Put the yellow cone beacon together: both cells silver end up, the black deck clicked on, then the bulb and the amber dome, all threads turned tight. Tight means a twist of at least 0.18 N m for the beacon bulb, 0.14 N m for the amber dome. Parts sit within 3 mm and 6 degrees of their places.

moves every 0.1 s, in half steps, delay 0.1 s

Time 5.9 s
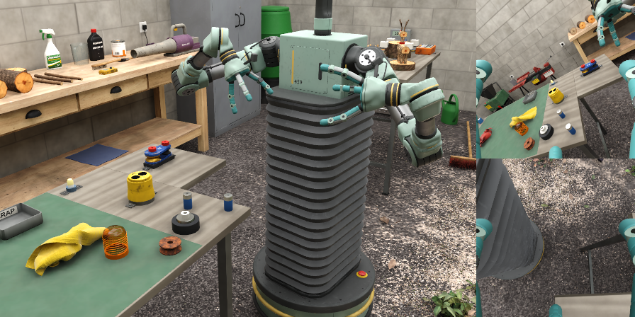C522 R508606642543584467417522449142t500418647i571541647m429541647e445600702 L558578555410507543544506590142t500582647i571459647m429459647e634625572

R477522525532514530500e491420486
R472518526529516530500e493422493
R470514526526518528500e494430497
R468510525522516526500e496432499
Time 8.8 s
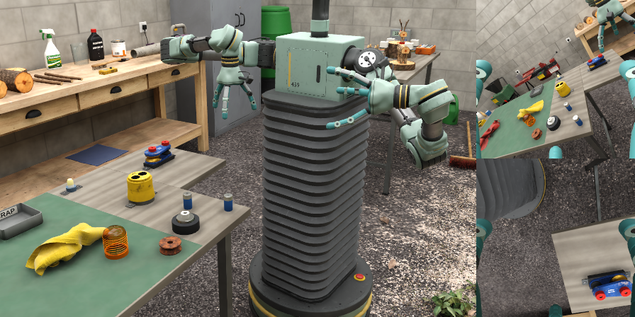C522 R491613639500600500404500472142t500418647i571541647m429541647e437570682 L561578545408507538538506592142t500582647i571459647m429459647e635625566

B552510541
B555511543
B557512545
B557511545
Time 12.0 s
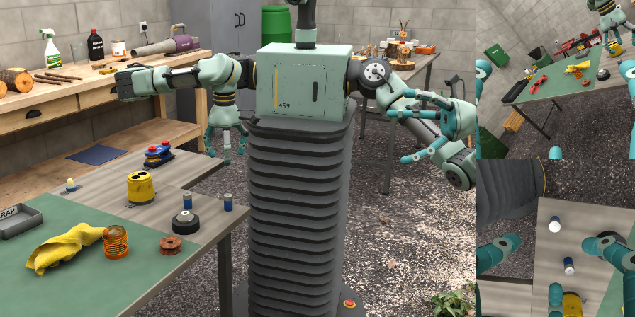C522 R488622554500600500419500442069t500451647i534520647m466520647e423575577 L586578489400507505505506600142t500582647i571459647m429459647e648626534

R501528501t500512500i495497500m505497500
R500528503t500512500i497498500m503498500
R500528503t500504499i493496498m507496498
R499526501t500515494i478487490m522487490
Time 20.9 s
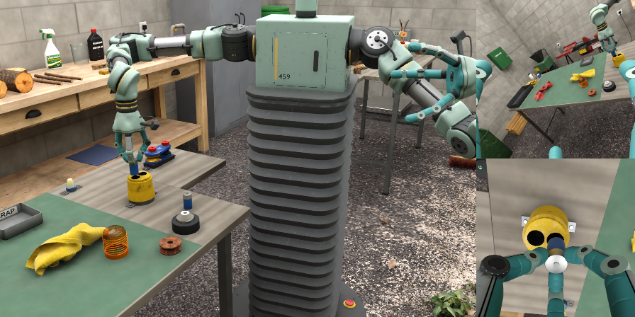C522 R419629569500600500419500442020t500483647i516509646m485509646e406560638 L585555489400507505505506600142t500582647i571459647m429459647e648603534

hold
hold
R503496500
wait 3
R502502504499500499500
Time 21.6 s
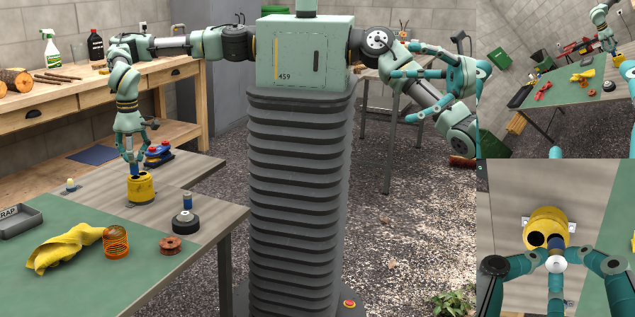C522 R419629569500600500419500442020t500483647i516509646m485509646e406560638 L585555489400507505505506600142t500582647i571459647m429459647e648603534

R502506504498500496500
R502516504
R500524503
R501530501
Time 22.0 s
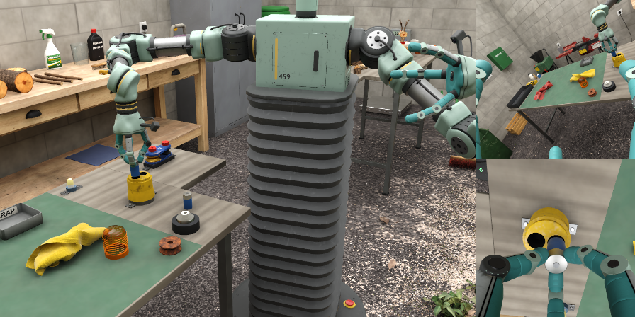C522 R419631569502600500419502442020t500483647i516509646m485509646e406560639 L585555489400507505505506600142t500582647i571459647m429459647e648603534

R501532501
R501532501
R501530501
R502526504
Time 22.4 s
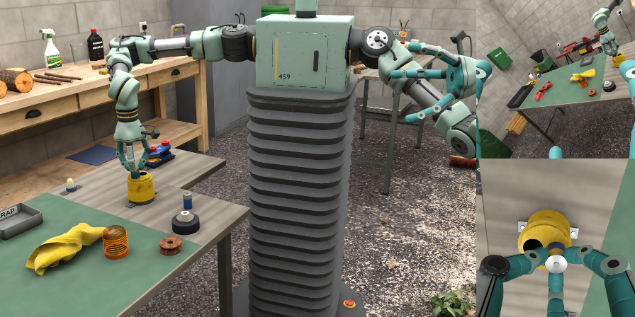C522 R419637569502600500419502442020t500483647i516509646m485509646e406562638 L585555489400507505505506600142t500582647i571459647m429459647e648603534

R501520501
hold
hold
hold
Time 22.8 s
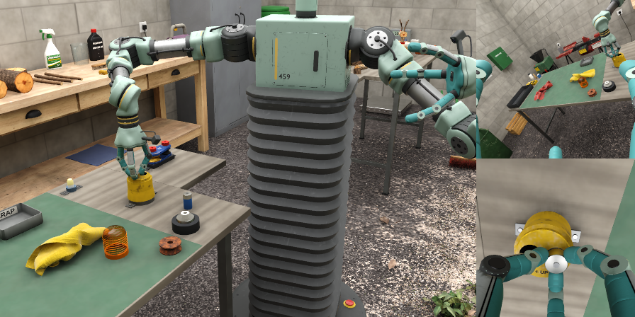C522 R419641569502600500419502442020t500483647i516509646m485509646e406563637 L585555489400507505505506600142t500582647i571459647m429459647e648603534

hold
Rt500507497i491495496m508495496
Rt500501500i499500500m501500500
Rt500498500i501501500m499501500
Rt500497500i502501500m498501500
Rt500496499i503501499m497502499
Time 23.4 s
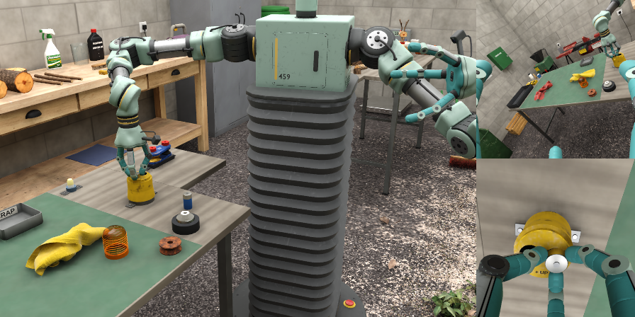C522 R419641569502600500419502442024t500481647i518511647m483510647e406563637 L585555489400507505505506600142t500582647i571459647m429459647e648603534

Rt500495500i504502500m496502500
Ri503501500
Rt500498500
R504488501499500501500t500495500i504502500m495502500
R511468500497500503500
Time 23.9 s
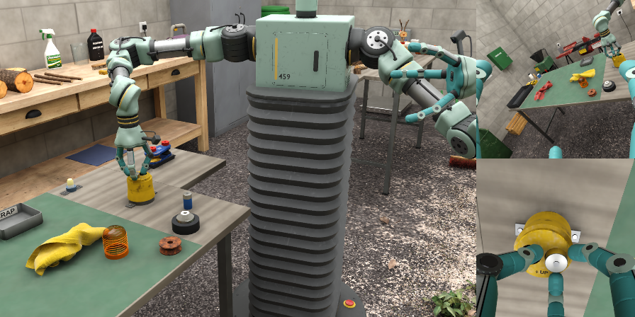C522 R419641569502600500419502442033t500476647i521512647m479512647e406563637 L585555489400507505505506600142t500582647i571459647m429459647e648603534

R538460492493500507500i503502500
R576468484488500513500
R610490474485500516500
R628506466
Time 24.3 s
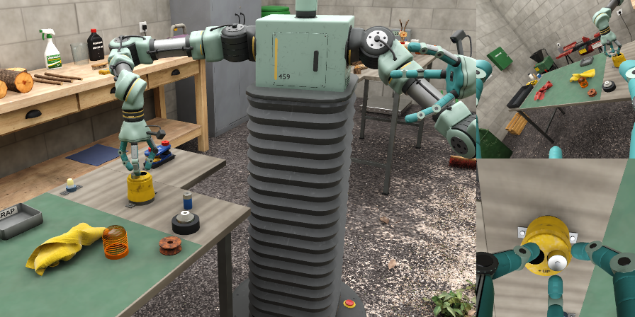C522 R424636568498600497419497442041t500471647i525514647m475514647e406562637 L585555489400507505505506600142t500582647i571459647m429459647e648603534

R630516464497500503500
R628520464507500496500
R614520467512500490500
R593516475514500488500
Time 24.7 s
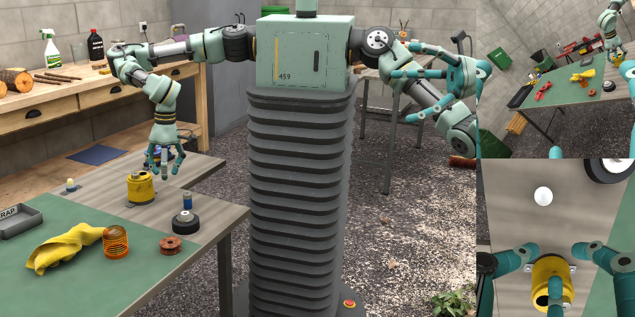C522 R446638562494600493419491442042t500471647i525514647m475514647e407568621 L585555489400507505505506600142t500582647i571459647m429459647e648603534

R562510484510500490500
R532502495505500494500
hold
hold
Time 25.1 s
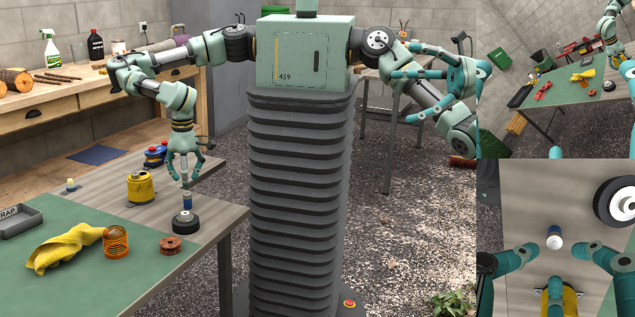C522 R459640558500600500419500442042t500471647i525514647m475514647e410572609 L586555489400507505505506600142t500582647i571459647m429459647e648603534

R500498503
hold
R501510501t500503499i497498499m502499499
R500528500t500507498i492495497m508496497
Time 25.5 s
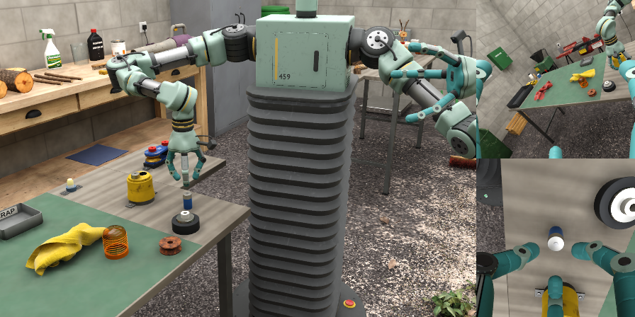C522 R459640558500600500419500442042t500471647i525514647m475514647e410572608 L585555489400507505505506600142t500582647i571459647m429459647e648603534

R499546501t500502499i497499499m502499499
R499554501t500506498i493496497m507496498
R499550504t500498501i503502502m498501502
R500542503i503502502
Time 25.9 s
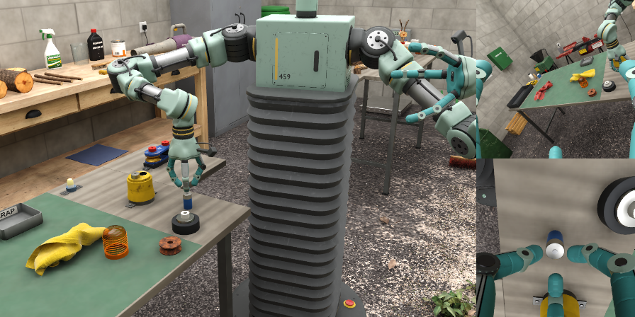C522 R459647558500600500419500442031t500476645i519511645m480512645e411576608 L586555489400507505505506600142t500582647i571459647m429459647e648603534

R500528503t500502502i499500502m501500502
Rm503498501
R500504503t500505500i496497500m504498500
Rt500506500i496497500m505497500
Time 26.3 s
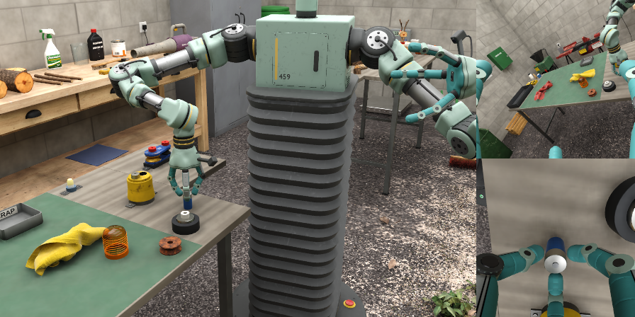C522 R459653558500600500419500442029t500478647i519512647m480511647e412579608 L585555489400507505505506600142t500582647i571459647m429459647e648603534

Rt500506500i496497500m505497500
Rt500501500i498499500m501499500
Rt500505497i493496496m507496496
Rt500510495i487493493m513492493
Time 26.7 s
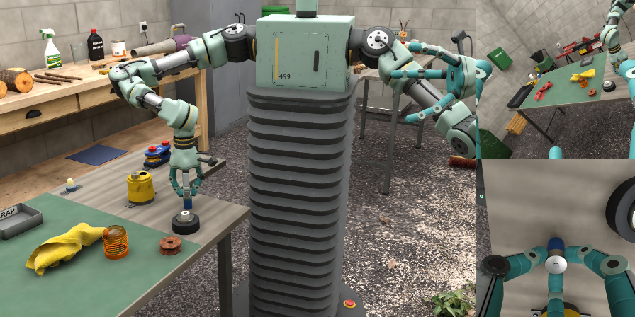C522 R459653558500600500419500442023t500481648i517510647m483510648e412579608 L586555489400507505505506600142t500582647i571459647m429459647e648603534

Rt500514493i483490490m517490490
Ri484491491
R500486503
R500466503
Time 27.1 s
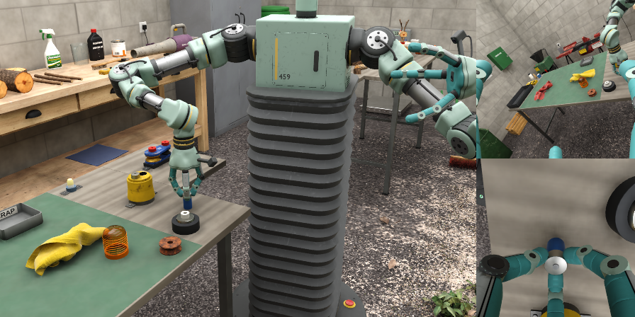C522 R459653558500600500419500442020t500483646i515509646m484509647e412579608 L585555489400507505505506600142t500582647i571459647m429459647e648603534

R494436503500508500500
R483410509500522500500
R467406518500546500500
R447426530500572500500
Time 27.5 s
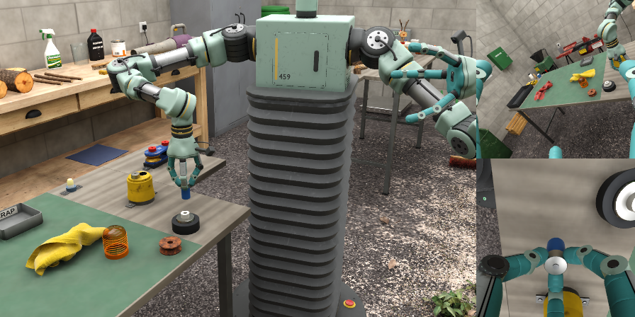C522 R457642558500600500415500448020t500483646i515509646m484509647e410575609 L586555489400507505505506600142t500582647i571459647m429459647e648603534

R432450537500594500500
R423466540500604500500
R422472539500606500500
R422474539500606500500
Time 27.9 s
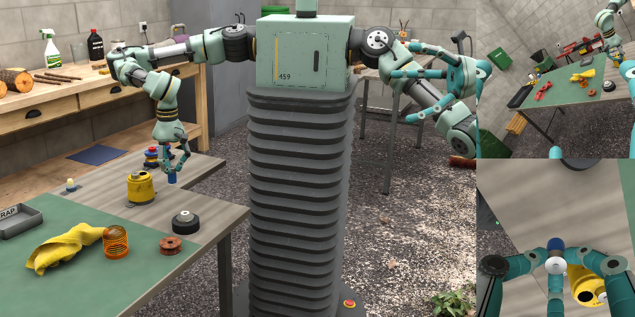C522 R446634564500600500400500499020t500483646i515509646m484509647e407569621 L585555489400507505505506600142t500582647i571459647m429459647e648603534

R423474540500606500500
R423472540500606500500
R428474539501602501500
R433478533500592503500
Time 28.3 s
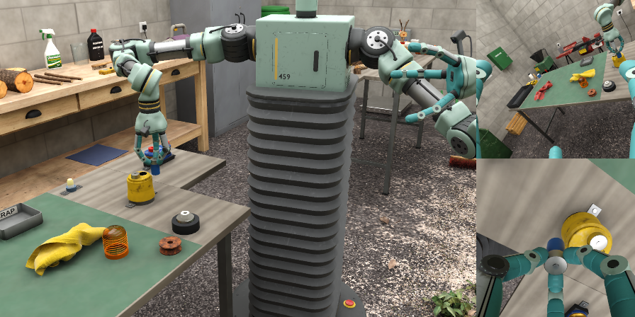C522 R433630571501600500418501558020t500483646i515509646m484509647e406565635 L585555489400507505505506600142t500582647i571459647m429459647e648603534

R448490528501574501500
R462502520499552501500
R479510513500530500500
hold
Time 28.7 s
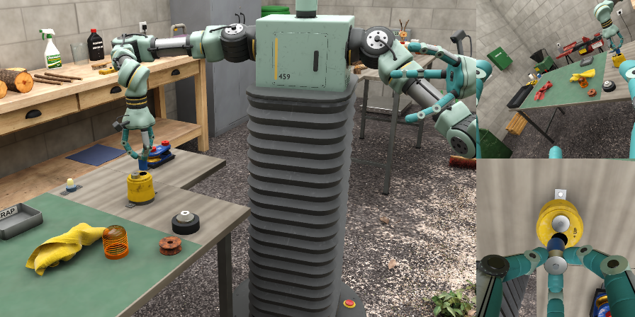C522 R424629575500600500449500586020t500483646i515509646m484509647e407562643 L585555489400507505505506600142t500582647i571459647m429459647e648603534

hold
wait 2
R501502501500500500500
R501508501500500497500
R501516501
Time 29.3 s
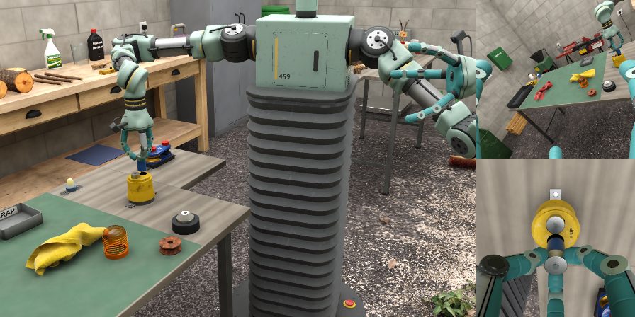C522 R423630576500600500452500588020t500483646i515509646m484509647e407561644 L585555489400507505505506600142t500582647i571459647m429459647e648603534

R500524503
R500528503
R500532503
R501530501
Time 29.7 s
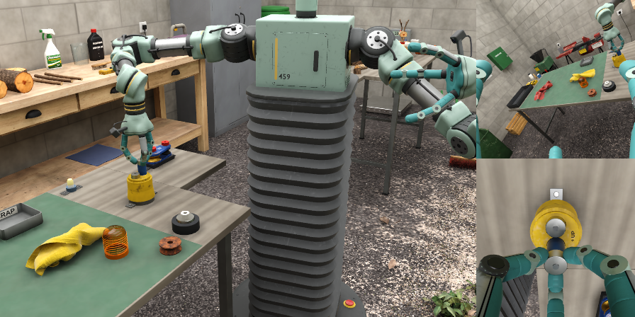C522 R423634576501600500452500588020t500483646i515509646m484509647e407563644 L585555489400507505505506600142t500582647i571459647m429459647e648603534

R501530501
R501524501
R501520501
hold
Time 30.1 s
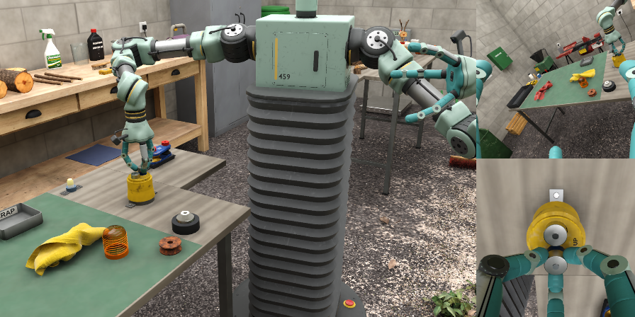C522 R423640576501600500452500588020t500483646i515509646m484509647e407564643 L585555489400507505505506600142t500582647i571459647m429459647e648603534

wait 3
R500498503t500506497i492495496m509495496
Rt500499500i499500500m501500500
Rt500499500i501501500m499501500
Rt500498500i502502500m498501500
